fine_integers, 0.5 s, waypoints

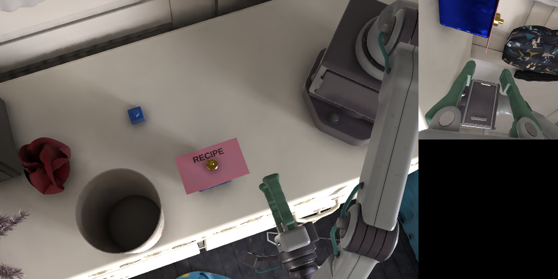R 294 -88 109, -70 -71 0, 0 0 100, 50. Camera 496 -117 997, -25 -12 -96, -44 90 0
29424,-8752,10935,14862,-6095,-6120,5033

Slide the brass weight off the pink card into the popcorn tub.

26966,-15970,9827,14888,-6088,-6109,5033
